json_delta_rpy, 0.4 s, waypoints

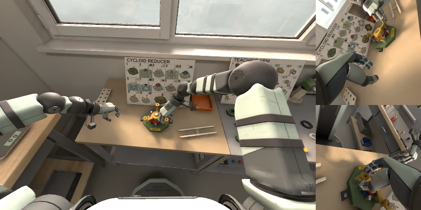R 471 -50 80, 0 0 -100, -50 87 0, 29, tips 13 18 104, 20 60 105, 5 60 105, -8 34 55. L 462 230 122, 0 0 -100, -70 71 0, 29, tips 13 -19 104, 20 -60 105, 5 -60 106, -8 -34 55. Base. Head 0 52. Camera 130 1 646, 62 -1 -79, -1 -100 0

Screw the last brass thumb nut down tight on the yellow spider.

{"right": {"position": {"x": 2.0, "y": -2.0, "z": 0.0}, "rotation": {"roll": 0.0, "pitch": 0.0, "yaw": -0.1}, "grip": 0.19, "thumb": {"thumb_x": 0.1, "thumb_y": 6.4, "thumb_z": 0.0}, "index": {"index_x": 0.0, "index_y": -7.4, "index_z": 0.0}, "middle": {"middle_x": 0.0, "middle_y": -7.9, "middle_z": 0.1}, "ring": {"ring_x": 0.0, "ring_y": 0.1, "ring_z": -0.5}}, "left": {"position": {"x": 0.8, "y": 0.0, "z": -0.6}, "rotation": {"roll": -0.1, "pitch": -0.1, "yaw": -0.4}, "thumb": {"thumb_x": 0.5, "thumb_y": 0.6, "thumb_z": 0.0}, "index": {"index_x": -0.3, "index_y": -0.6, "index_z": 0.0}, "middle": {"middle_x": 0.0, "middle_y": 0.1, "middle_z": 0.0}, "ring": {"ring_x": 0.0, "ring_y": 0.0, "ring_z": 0.1}}, "base": {"forward": -0.1, "left": 0.1, "turn_left": 0.0}}
